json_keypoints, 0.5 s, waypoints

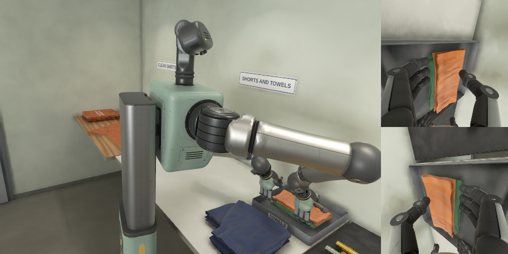R 599 -152 87, 61 14 -78, -76 -19 -62, 60, tips 0 -39 145, 23 38 147, 0 38 147, -23 38 147. L 557 27 86, 61 15 -78, 76 17 63, 59, tips 0 39 145, 23 -38 147, 0 -38 147, -23 -38 147. Base. Camera -229 -802 722, 35 89 -30, 93 -35 5
{"right": {"points": [526.0, -168.7, 180.7, 629.3, -144.7, 111.8, 569.0, -160.0, 62.1], "thumb": [0.0, -39.2, 145.3], "index": [23.0, 37.5, 146.6], "middle": [0.0, 38.2, 146.8], "ring": [-23.0, 37.6, 146.9]}, "left": {"points": [483.7, 9.5, 179.4, 586.9, 34.0, 110.6, 526.6, 20.2, 61.0], "thumb": [0.0, 39.5, 145.5], "index": [23.0, -37.7, 146.8], "middle": [0.0, -37.6, 147.0], "ring": [-23.0, -37.7, 147.0]}, "base": [0.0, 0.0, 0.000]}

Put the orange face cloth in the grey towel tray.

{"right": {"points": [557.7, -156.2, 196.7, 656.6, -133.3, 119.5, 586.3, -151.3, 72.5], "thumb": [0.0, -43.5, 145.3], "index": [23.0, 42.0, 146.6], "middle": [0.0, 41.9, 146.8], "ring": [-23.0, 42.1, 146.9]}, "left": {"points": [517.2, 12.9, 193.4, 616.8, 36.6, 117.4, 546.9, 20.7, 69.7], "thumb": [0.0, 42.8, 145.5], "index": [23.0, -40.5, 146.8], "middle": [0.0, -42.0, 147.0], "ring": [-23.0, -41.2, 147.0]}}
